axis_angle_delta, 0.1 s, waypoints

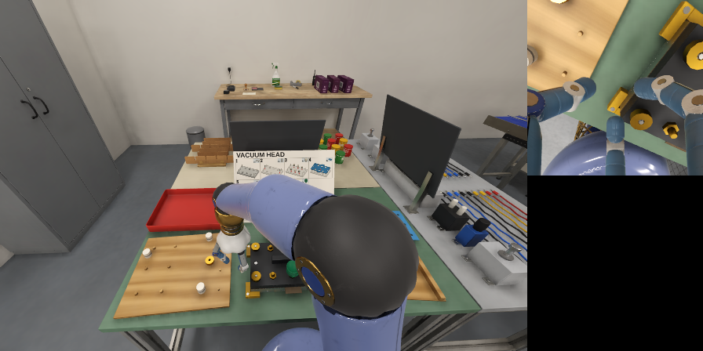R 377 213 101, 1 1 -100, 1 -100 -1, 39, tips 0 -28 147, 24 14 147, -23 14 146. Base. Head -3 36. Camera 28 147 664, 81 -4 -58, -5 -100 0

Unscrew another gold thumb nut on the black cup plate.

position: -2.4 -4.8 0.2; rotation: -0.01 0.02 -1.00 33.8; gripper: 4.1; thumb: 0.0 0.0 0.0; index: 0.0 0.0 0.0; middle: 0.0 0.0 0.0
base: 0.0 0.0 0.0
